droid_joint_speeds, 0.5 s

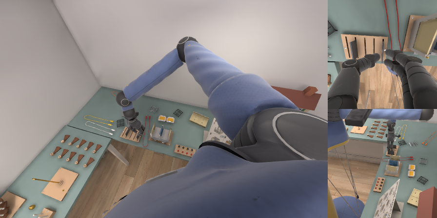R joints 82 25 -117 110 -64 -17 -51, 590 -63 98, 0 -1 -100, -71 -70 1, 11, tips 0 -17 177, 15 16 178, -15 16 178. Torso joints 929. Base. Camera 123 -42 937, 53 -30 -79, -49 -87 0

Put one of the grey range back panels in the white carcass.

[-0.06, 0.00, -0.02, -0.05, 0.06, -0.05, -0.06, 0.93, 0.000, 0.000, 0.000, 0.000, 0.000, 0.000, 0.000, 0.000, 0.000, 0.000, 0.000, 0.000, 0.000]
